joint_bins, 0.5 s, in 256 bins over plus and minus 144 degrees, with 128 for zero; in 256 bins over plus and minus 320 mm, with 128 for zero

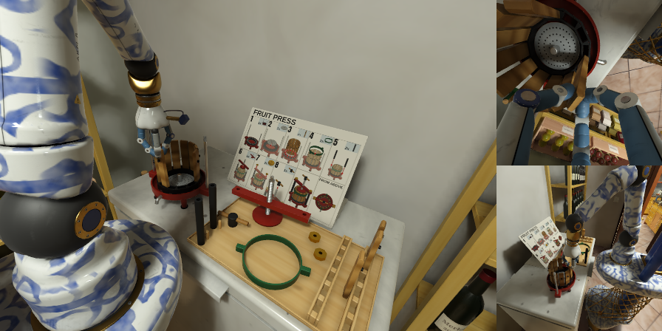R joints -23 11 15 120 -4 46 -138, 367 229 188, 5 4 -100, -100 3 -5, 7, tips 0 -14 145, 6 8 143, -6 8 143. Torso joints 585. Base. Camera 9 -330 514, 72 48 -50, 58 -81 5

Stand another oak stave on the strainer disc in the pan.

128 128 128 128 128 128 128 26 128 124 129 131 130 129 125 130 129 128 128 128 128
